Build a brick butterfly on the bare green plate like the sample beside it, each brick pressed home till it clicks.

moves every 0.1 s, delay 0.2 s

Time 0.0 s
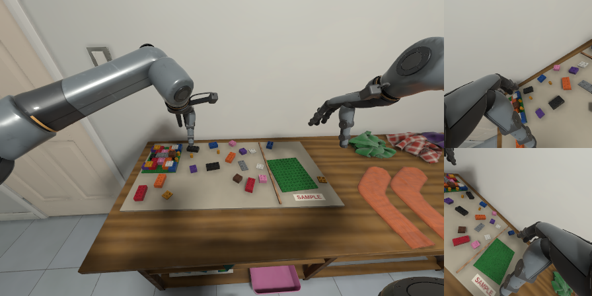C539 R580565344500600499480501598096t517487622i529606624m506607625r482607621e602504235 L474575362500600501520501402096t517513622i529394623m506393625r482393621e407541284 E489538

hold
B500500504
B499500513
B498500526
R498499500 L498500499 B497500540
R497499500 B497500551
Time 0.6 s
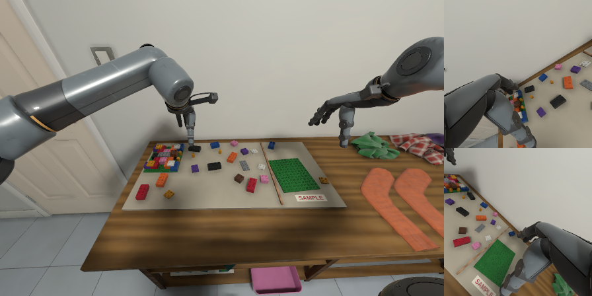C539 R580565344500600499480501598096t517487622i529606624m506607625r482607621e602504234 L474575361500600501520501402096t517513622i529394623m506393625r482393621e408541285 E489538

B496500560
L498500500 B495500566
R500500500 B495500572
B495500576
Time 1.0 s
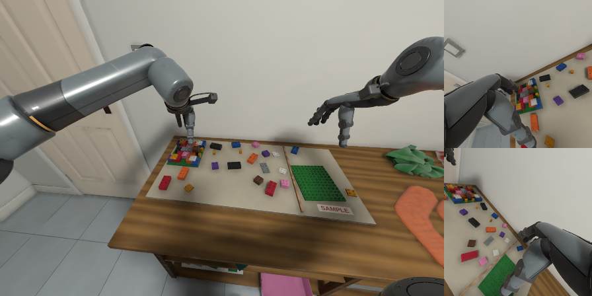C539 R580565344500600499480501598096t517487622i529606624m506607625r482607621e602504235 L474575361500600501520501402096t517513622i529394623m506393625r482393621e407541284 E489538

B495500577
R499500500 B494500577
B494500574
B495500568
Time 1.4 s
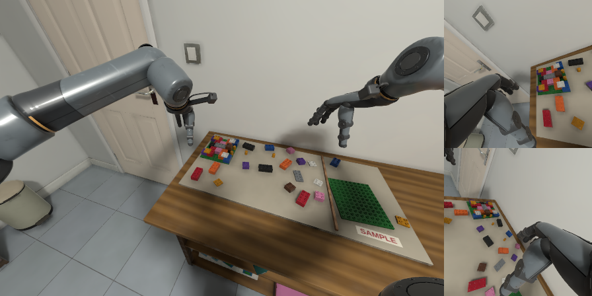C539 R580565344500600499480501598096t517487622i529606624m506607625r482607621e603504233 L474575361500600501520501402096t517513622i529394623m506393625r482393621e409541287 E489538

B496500560
R501500500 B497500550
B497500538
L502500500 B498500526
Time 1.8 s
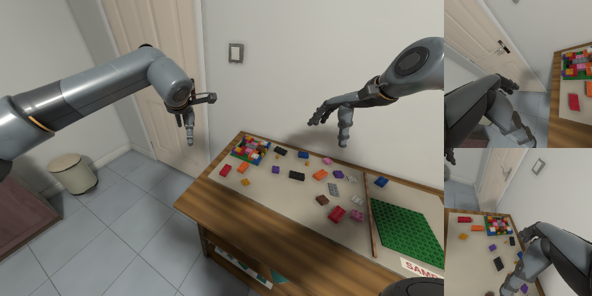C539 R580565344500600499480501598096t517487622i529606623m506607625r482607621e602504236 L474575361500600501520501402096t517513622i529394623m506393625r482393621e407541284 E489538

R502500499 B499500514
R503500498 L503499500 B496500502
R502500499 B486500494
L501499499 B473500488
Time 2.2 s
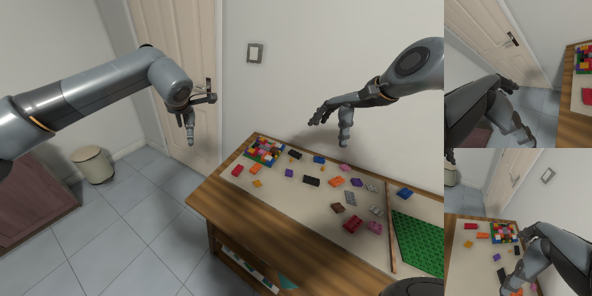C539 R580565344500600499481501598096t517487622i529606623m506607625r482607621e602504235 L474575361500600501520501402096t517513622i529394623m506393625r482393621e407541284 E489538

B460501484
B449501480
B442501479
L501499498 B440501479
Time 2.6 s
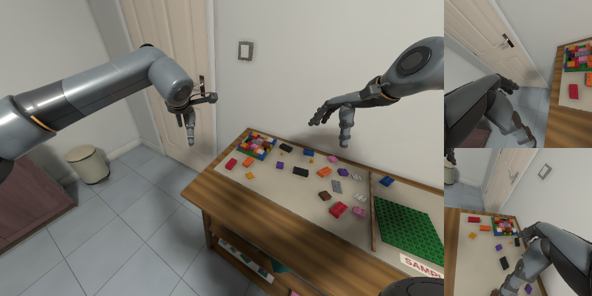C539 R580565344500600499480501598096t517487622i529606623m506607625r482607621e602504238 L474576361500600500520500402096t517513622i529394623m506393625r482393621e406541285 E489538

R500500500 B442501479
B449501480
R499501502 B458501484
R498501503 L498501502 B469500489
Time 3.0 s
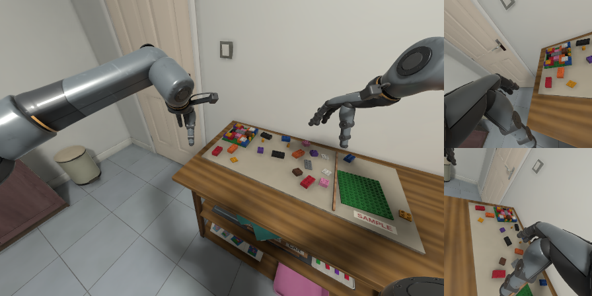C538 R580565344500600500481500598096t517487622i529606623m506607625r482607621e601504239 L474575362500600501520501402096t517513622i529394623m506393625r482393621e406541287 E489538

B483500495
B495500497
B501500490
B501500479
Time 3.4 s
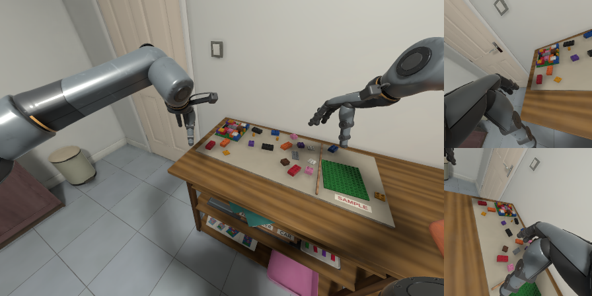C538 R580565344500600500480500598096t517487622i529606623m506607625r482607621e602504237 L474575362500600501520501402096t517513622i529394623m506393625r482393621e407541285 E489538

L502500500 B500500467
R503499496 L504498497 B500500457
R503499497 L503498498 B500500449
B500500442
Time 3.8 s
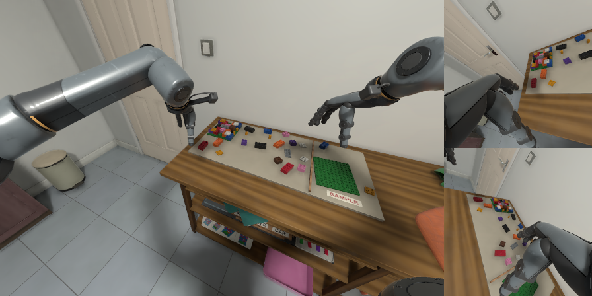C539 R580565344500600499480501598096t517487622i529606623m506607625r482607621e602504236 L474575361500600501520501402096t517513622i529394623m506393625r482393621e407541282 E489538

B500500437
R500500500 B500500431
L501499499 B500500425
L502499499 B500500421
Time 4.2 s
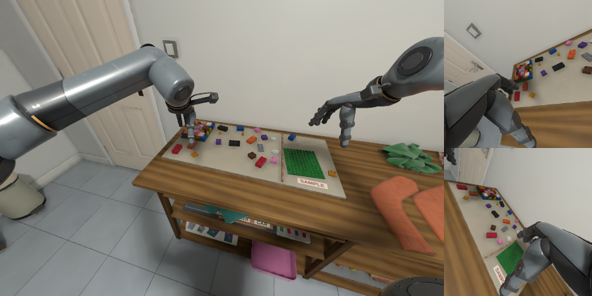C539 R580565344500600499481501598096t517487622i529606623m506607625r482607621e602504235 L474575362500600501520501402096t517513622i529394623m506393625r482393621e408541284 E489538

B500500419
B501500419
B501500420
B500500422
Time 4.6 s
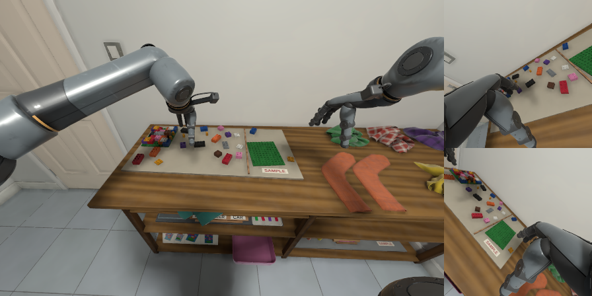C539 R580565344500600499480501598096t517487622i529606623m506607625r482607621e601504238 L475575362500600501520501402096t517513622i529394623m506393625r482393621e406541281 E489538

B500500426
B500500432
B500500438
B500500445
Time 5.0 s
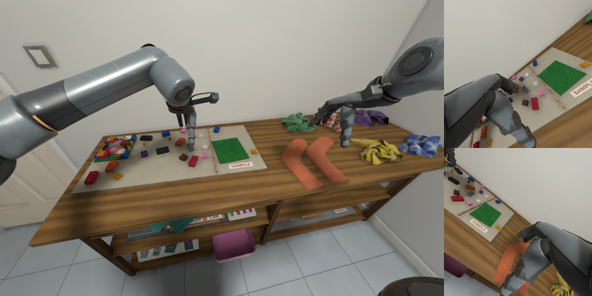C539 R580565344500600499480501598096t517487622i529606623m506607625r482607621e602504237 L475575362500600501520501402096t517513622i529394623m506393625r482393621e406541282 E489538

B500500453
B500500462
L499500499 B500500472
R498499500 L498500499 B500500483
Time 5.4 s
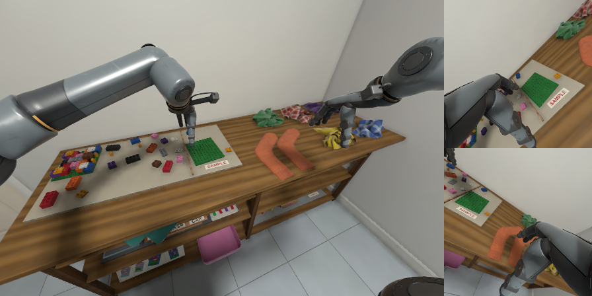C539 R580565344500600499480501598096t517487622i529606623m506607625r482607621e602504236 L475575362500600501520501402096t517513622i529394623m506393625r482393621e407541283 E489538

R497499501 L497500500 B500500493
hold
hold
hold
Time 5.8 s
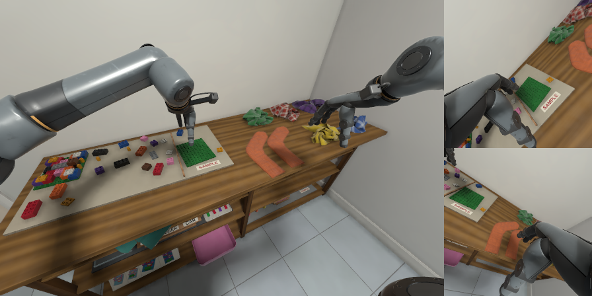C539 R580565344500600499480501598096t517487622i529606623m506607625r482607621e602504235 L474575362500600501520501402096t517513622i529394623m506393625r482393621e407541284 E489538

hold
hold
B507500504
B520500511
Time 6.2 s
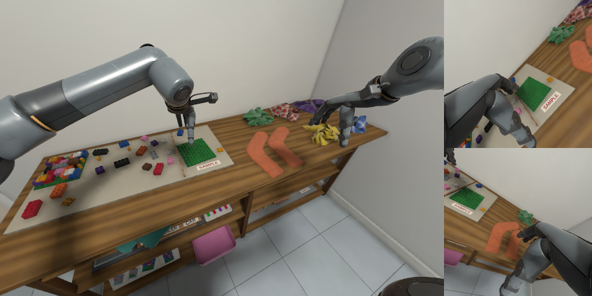C539 R580565344500600499480501598096t517487622i529606623m506607625r482607621e602504235 L474575362500600501520501402096t517513622i529394623m506393625r482393621e407541284 E489538

B535501521
R497503507 L497504506 B546501529
B555502533
B558502534
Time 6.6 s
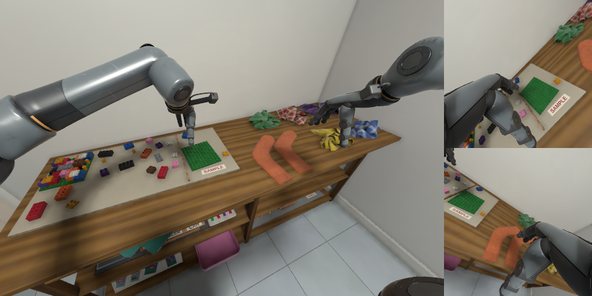C538 R580565344500600500481500598096t517487622i529606623m506607625r482607621e602504233 L474575362500600501520501402096t517513622i529394623m506393625r482393621e408541284 E489538

B558502533
B553501529
B544501525
B532501519
